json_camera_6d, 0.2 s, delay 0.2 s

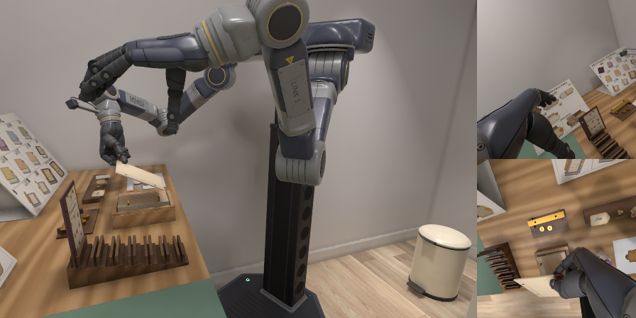R -331 10 770, 71 56 -43, -45 83 34, 0, tips 15 41 124, 18 53 125, 6 45 63, -10 43 56, -22 42 51. L -152 -74 398, -48 79 38, 87 40 27, 96, tips 15 12 123, 21 -106 124, 4 -106 125, -13 -107 122, -28 -104 102. Base. Camera 371, 2 -97 -25
{"right": {"position": [-0.331, 0.010, 0.770], "rotation": [-0.545, 0.047, -0.837, -0.450, 0.826, 0.339], "gripper": 0.000, "thumb": [0.015, 0.041, 0.124], "index": [0.018, 0.053, 0.125], "middle": [0.006, 0.045, 0.063], "ring": [-0.010, 0.043, 0.056], "little": [-0.022, 0.042, 0.051]}, "left": {"position": [-0.152, -0.074, 0.398], "rotation": [-0.062, -0.467, 0.882, 0.874, 0.401, 0.274], "gripper": 0.096, "thumb": [0.015, 0.012, 0.123], "index": [0.021, -0.106, 0.124], "middle": [0.004, -0.106, 0.125], "ring": [-0.013, -0.107, 0.122], "little": [-0.028, -0.104, 0.102]}, "base": [0.000, 0.000, 0.000]}

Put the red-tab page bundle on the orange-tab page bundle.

{"right": {"position": [-0.338, 0.045, 0.790], "rotation": [-0.580, 0.288, -0.762, -0.209, 0.851, 0.482], "gripper": 0.000, "thumb": [0.019, 0.064, 0.114], "index": [0.021, 0.031, 0.114], "middle": [0.006, 0.045, 0.063], "ring": [-0.010, 0.043, 0.056], "little": [-0.021, 0.041, 0.051]}, "left": {"position": [-0.152, -0.074, 0.398], "rotation": [-0.062, -0.467, 0.882, 0.874, 0.400, 0.274], "gripper": 0.096, "thumb": [0.015, 0.012, 0.123], "index": [0.021, -0.106, 0.124], "middle": [0.004, -0.106, 0.125], "ring": [-0.013, -0.107, 0.122], "little": [-0.028, -0.104, 0.102]}, "base": [0.000, 0.000, 0.000]}
